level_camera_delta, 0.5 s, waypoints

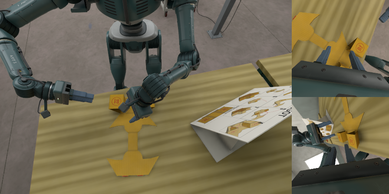R -234 505 261, 89 46 2, -46 89 4, 27. L -76 543 213, -46 88 -6, -38 -14 91, 59. Base. Camera 1469, -1 89 46, 100 2 0

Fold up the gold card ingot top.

R492505472546521491499 L497536449536425481500 B500500500
